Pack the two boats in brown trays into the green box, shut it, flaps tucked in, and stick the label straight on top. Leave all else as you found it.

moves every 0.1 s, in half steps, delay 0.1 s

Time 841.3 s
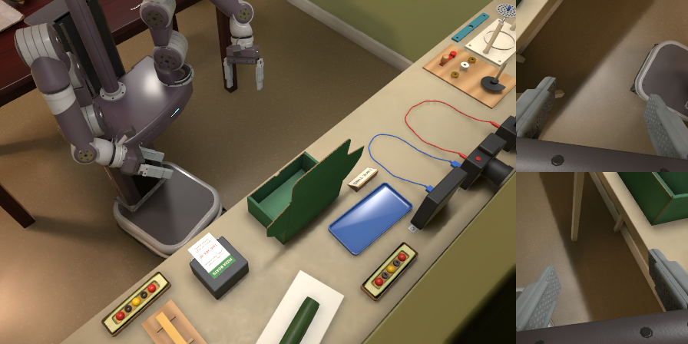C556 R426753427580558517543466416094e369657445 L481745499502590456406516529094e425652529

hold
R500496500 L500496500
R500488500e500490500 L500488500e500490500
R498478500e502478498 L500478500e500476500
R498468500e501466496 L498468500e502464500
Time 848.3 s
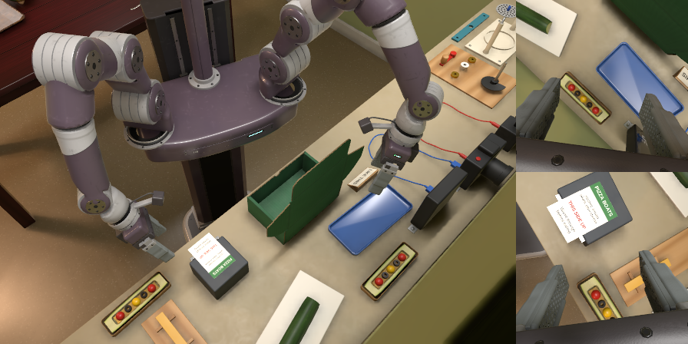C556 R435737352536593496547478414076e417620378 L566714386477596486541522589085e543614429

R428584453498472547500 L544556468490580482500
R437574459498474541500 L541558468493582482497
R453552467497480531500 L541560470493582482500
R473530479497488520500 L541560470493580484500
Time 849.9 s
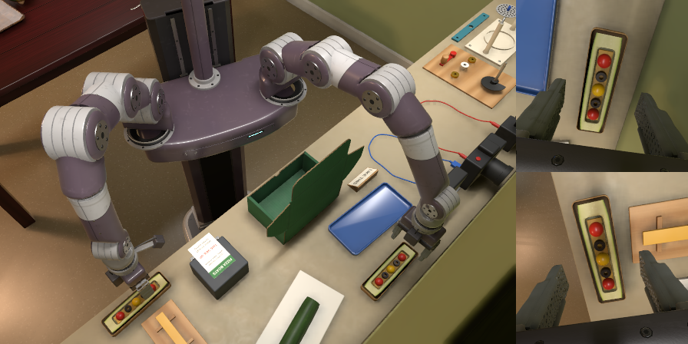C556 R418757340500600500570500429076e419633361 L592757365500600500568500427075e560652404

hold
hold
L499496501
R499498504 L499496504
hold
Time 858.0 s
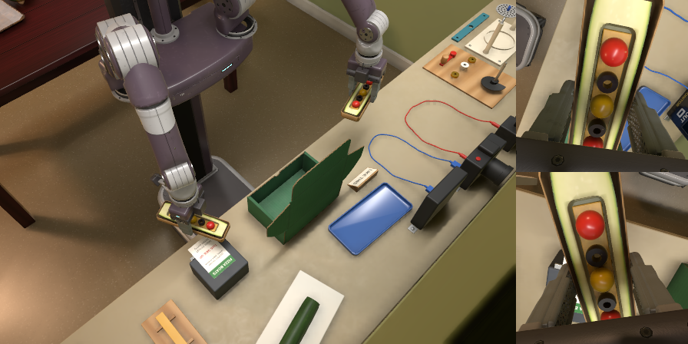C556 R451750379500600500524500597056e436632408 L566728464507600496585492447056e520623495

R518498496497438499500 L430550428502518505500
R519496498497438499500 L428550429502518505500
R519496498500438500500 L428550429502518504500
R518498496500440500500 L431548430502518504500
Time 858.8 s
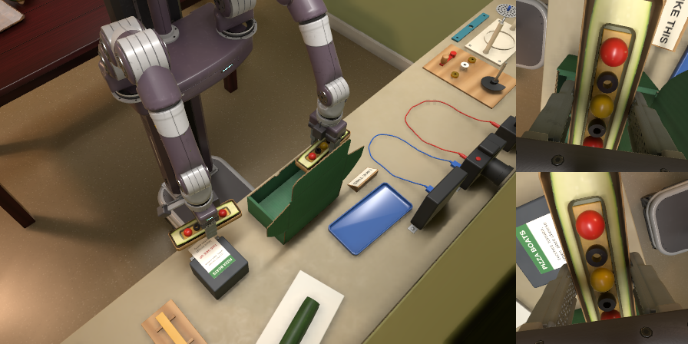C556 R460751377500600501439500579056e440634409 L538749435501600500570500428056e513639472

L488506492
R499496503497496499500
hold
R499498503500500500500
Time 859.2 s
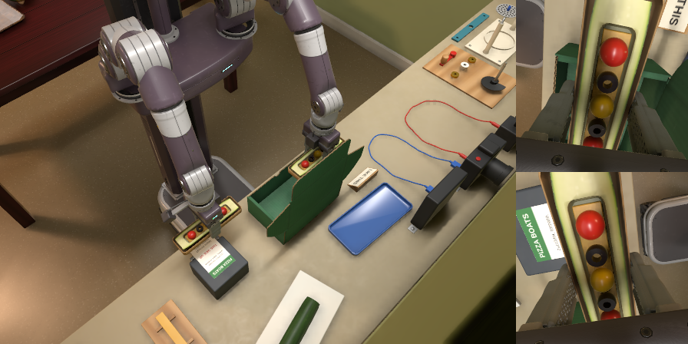C556 R460750377500600500432500573056e440634409 L536750433500600500568500427056e512639471

hold
hold
hold
hold
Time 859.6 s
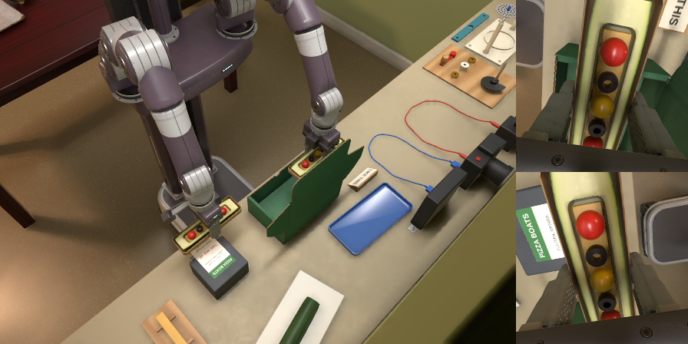C556 R460751377500600500432500573056e440634409 L536750433500600500568500427056e512640471

R501496502
R502496504
hold
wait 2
L491502489
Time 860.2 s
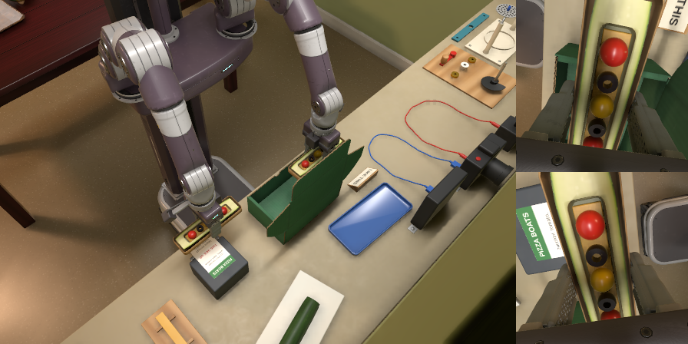C556 R460750377500600500432500574056e440634409 L536750433500600500568500427056e512639471

L481504471
L470508454498502501500
L464512440
L460516435
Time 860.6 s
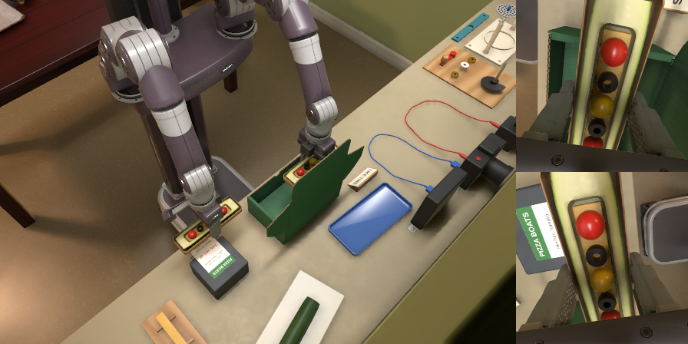C556 R460750377500600500432500574056e440634409 L530753423500600500568500426056e509644466

L460520437
L468536449
L475556465
L487570482
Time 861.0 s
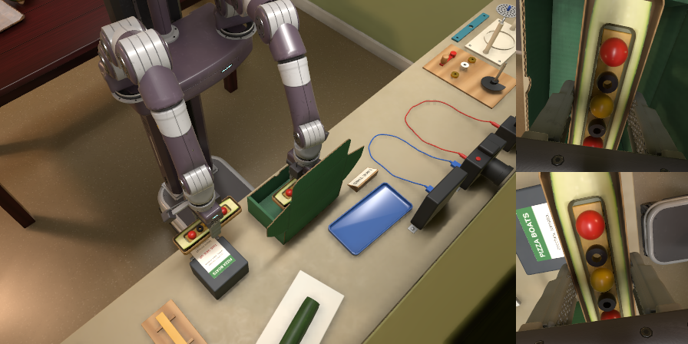C556 R460750377500600500432500574056e440634409 L523761412500600501568501426056e505656458

L498576496
L501574502
L502566504
L502550504
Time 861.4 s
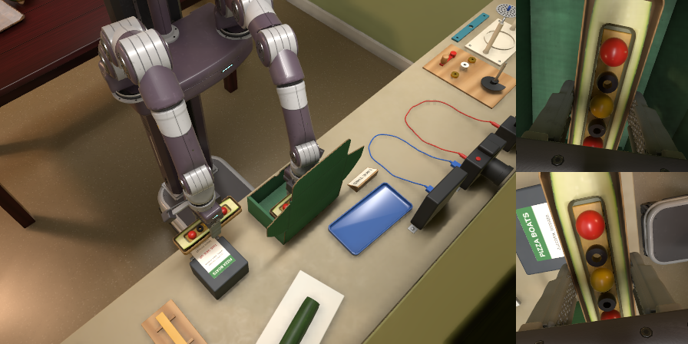C556 R460750377500600500432500574056e440634409 L523778411500600500568500426056e506669456

L500534504
L500522504
L501518502499502498510
L501510502
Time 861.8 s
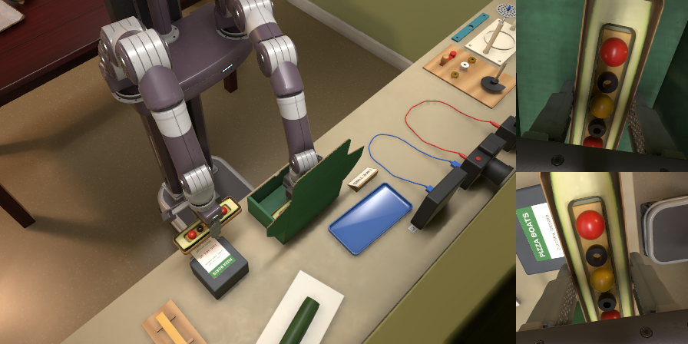C556 R460750377500600500432500574056e440634409 L523784411500600500567500426060e506675455

hold
hold
L499494503
L499476503
L500458504
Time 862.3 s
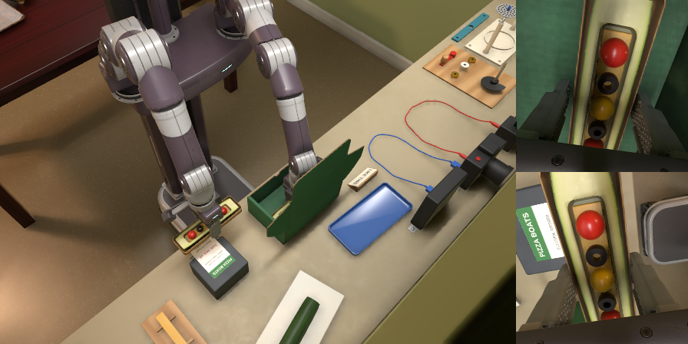C556 R460750377500600500432500574056e440634409 L523784411500600500567500426066e506674455

R499496503 L500454504
L499460503
L499476503
hold
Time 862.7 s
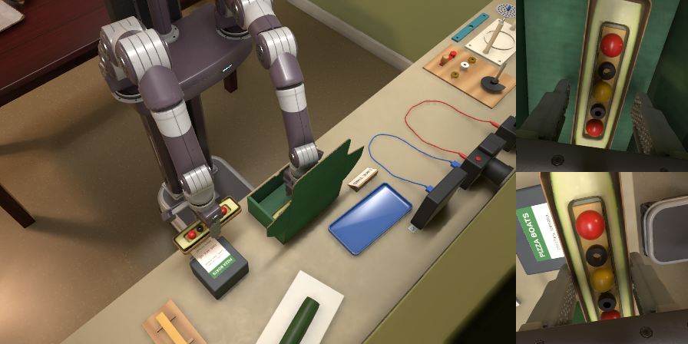C556 R460750377500600500432500574056e440634409 L523775411501600499567499426066e505667456

hold
L501498502501500502460
L501498502498500501460
L500498504498500501460
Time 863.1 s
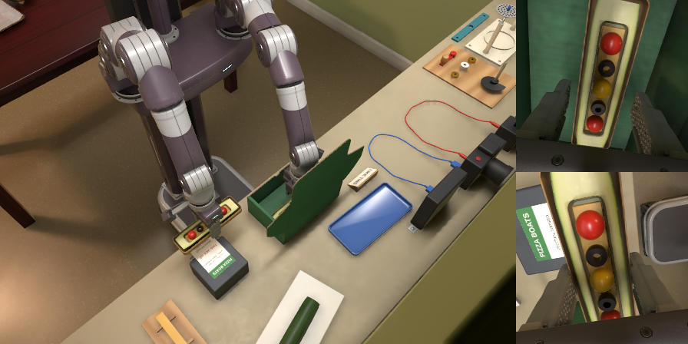C556 R460750377500600500432500574056e440634409 L523775410500600500567500426037e505667456

L500498504500500500482
hold
hold
L498498505
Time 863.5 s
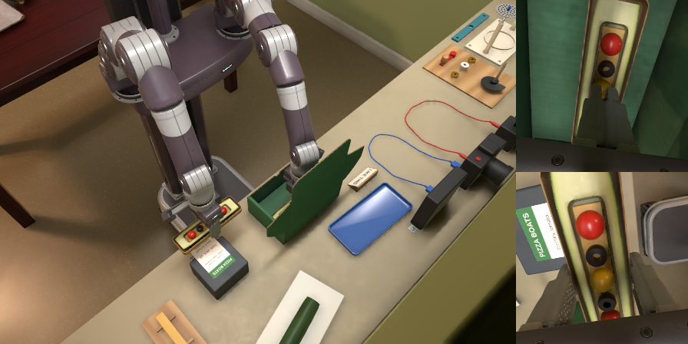C556 R460750377500600500432500574056e440634409 L523775411500600500567500426005e506667456

L486496517
L474494529
L464500541
L463508543
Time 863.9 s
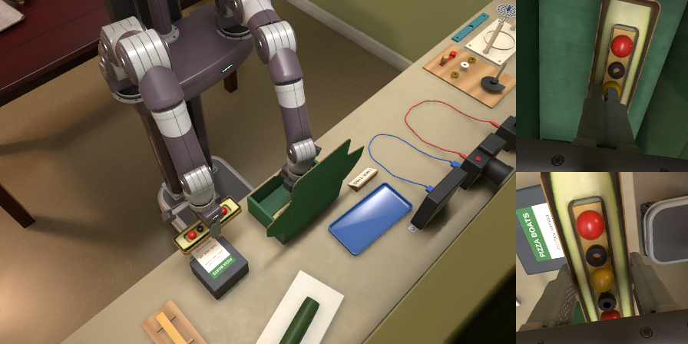C556 R460750377500600500432500574056e440634409 L519775415500600499567499426005e503662457

L476524529
L492536510
L501534502
L503524501500500500540
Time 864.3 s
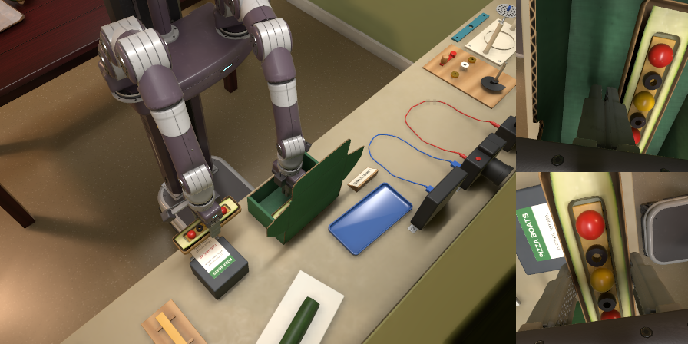C556 R460750377500600500432500574056e440634409 L515781419500600500567500426005e502665456

L501512502500500500540
L501500502500500500540
L501498502500500500522
hold
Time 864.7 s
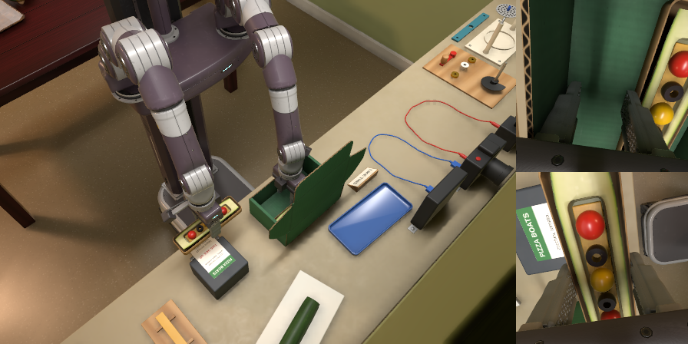C556 R460750377500600500432500574056e440634409 L515783419500600500567500426061e503667456

hold
hold
hold
L501474502498500501492
L502448499498500501489
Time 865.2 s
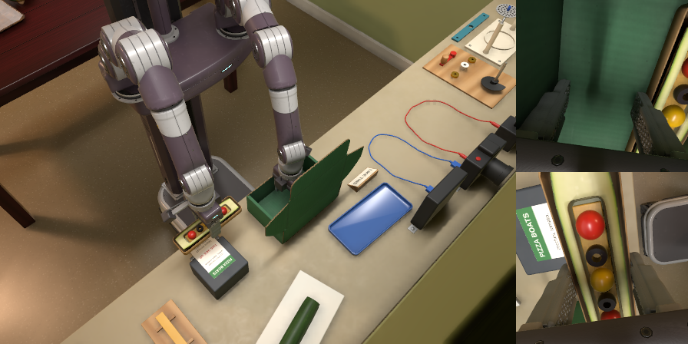C556 R460750377500600500432500574056e440634409 L515783419500600500567500426066e503665456

L505420496
L511402500500500500497
L534406517
L562422536500496500497
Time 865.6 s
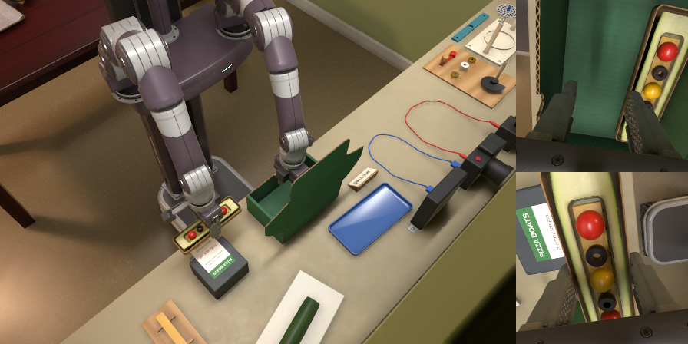C556 R460750377500600500432500574056e440634409 L517765418500600499567499426052e503651461

L582442544491482495500
L593456550479470488496
L604460550458474471500
R500496504 L605458547442484458497
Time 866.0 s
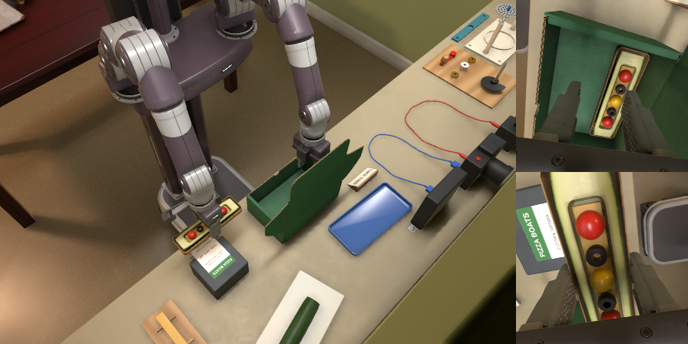C556 R461750377500600500432500574056e440634409 L536753427508599487577486437045e511638473

R509496509 L585460538443490466500
R517498514 L563468528452494482500
R522500514 L554474522456494491500
R533500520 L551474521457494502500
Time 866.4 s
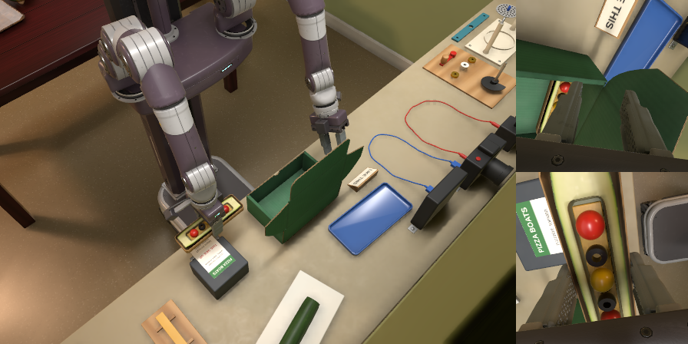C556 R463750379500600500432500574056e442634410 L552746434528583452574449456042e519634484

R553498535 L548472518453500523500
R570498547 L541472517453508541497
R576498551 L535472515467518548500
R575498549 L534474511483530549500
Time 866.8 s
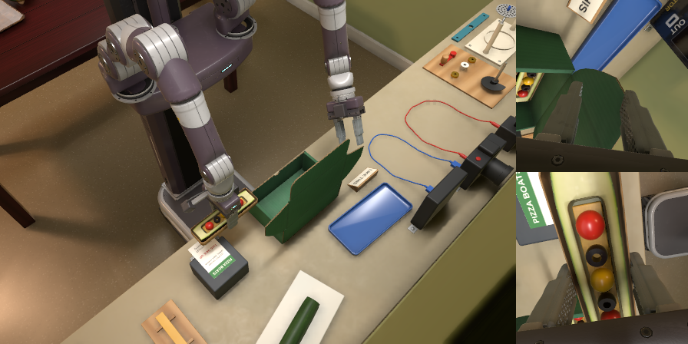C556 R475751386500600500432500574056e451635416 L562740437511567426585455472039e534638496

R574498548 L533474509499538547500
R578500550 L533476509525546537500
R572500548 L532482512544546524500
R553498535 L523488512543534511500
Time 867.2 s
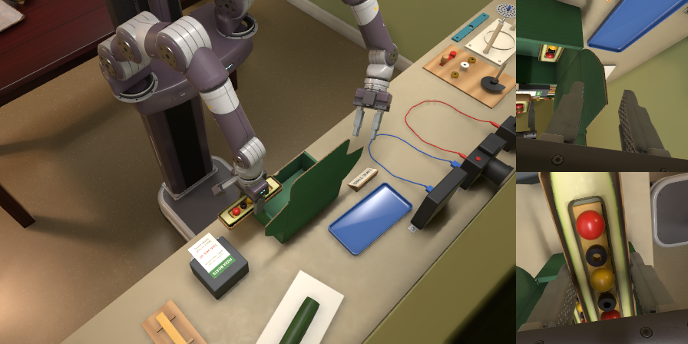C556 R493751397499600500432500574056e460638423 L569734439467569436582486444039e543648497

R530498522 L512492508529518502500
R510498508 L503494501514508498500
hold
hold
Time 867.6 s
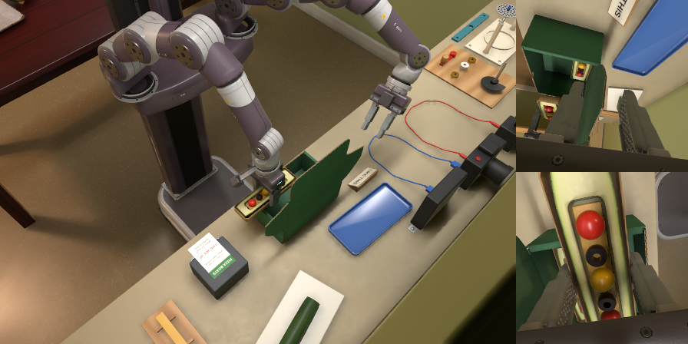C556 R499751401500600500432500574056e463639425 L572733441458579455574500433039e544652495

hold
R498498501
hold
R496498500 L495498498
hold
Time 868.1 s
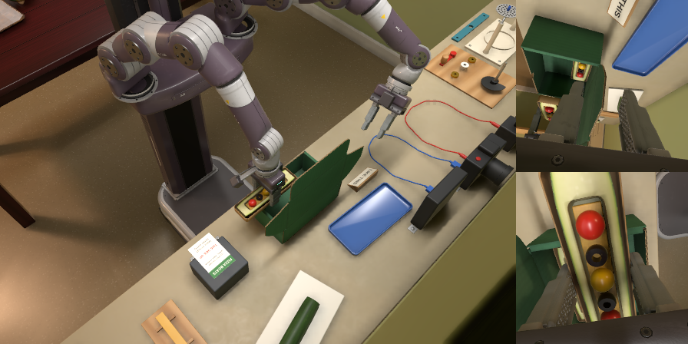C556 R499751401500600500432500574056e463639425 L572734441458579454574500433039e544652495

hold
hold
R513500514
R528504529
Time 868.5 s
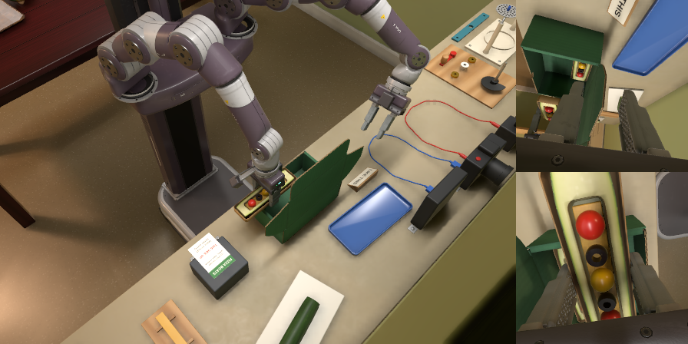C556 R499751401500600500432500574056e463639426 L572734440458579454574500433039e544652494

R542508545
R553512555
R555522559
R548536553
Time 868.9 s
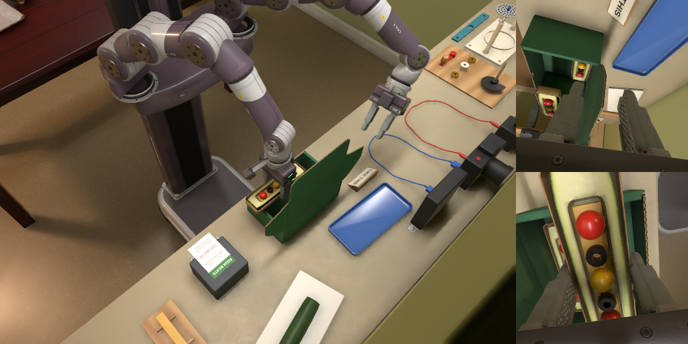C556 R509754411499600500432500574056e470644432 L572734440458579454574500433039e544652494

R531558534
R511574515
R498570505 L495498498
R493560503
